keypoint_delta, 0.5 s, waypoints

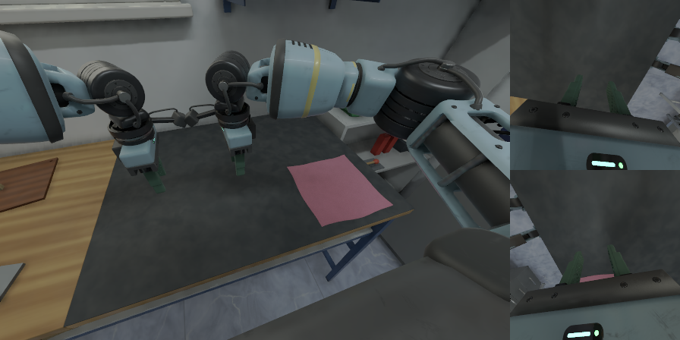R -45 324 345, 0 100 -1, -31 1 95, 45. L -223 323 290, -1 100 -1, 32 -1 -95, 45. Base. Head -18 45. Camera 485, 0 71 70, 100 0 0

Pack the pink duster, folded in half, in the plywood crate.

R500500498 L500500499502499500500499499 B494411499
